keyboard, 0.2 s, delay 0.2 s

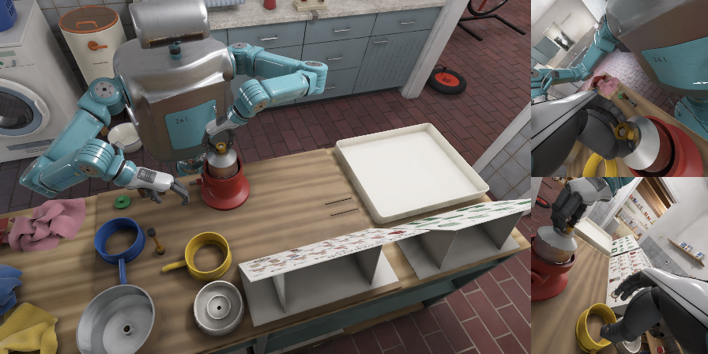R -232 712 468, 17 99 -1, 98 -17 -7, 58, tips 15 11 124, 24 83 125, 6 84 126. L -113 712 676, 1 100 0, 99 -1 15, 34, tips 16 -23 124, 24 -71 125, 6 -72 125. Base. Camera 1767, 3 79 61, 100 -4 0

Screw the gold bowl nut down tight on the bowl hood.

L> f1 q21 z3 thumb -1 1 0
